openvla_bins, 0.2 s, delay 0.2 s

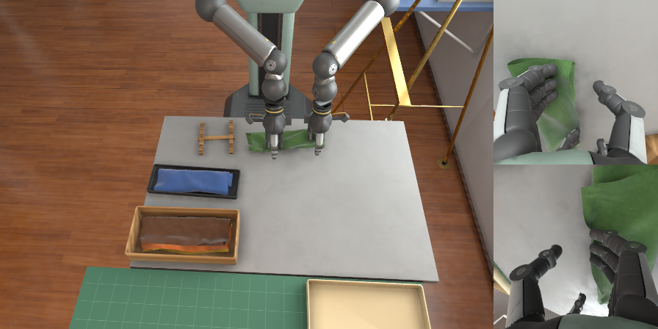R 97 -53 1284, 5 81 58, 6 -58 81, 41, tips 0 -30 145, 23 28 147, 0 28 146, -23 29 146. L 250 -74 1305, 4 68 73, -6 73 -68, 53, tips 0 36 145, 23 -35 146, 0 -34 146, -23 -34 147. Base. Camera 1870, -4 -54 -84

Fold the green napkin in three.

126 128 124 130 128 128 88 128 126 128 128 129 128 128 130 128 128 130 128 128 128 128 128 128 128 107 128 128 128 128 128 128 128 128 128 128 128 128 128 128 128
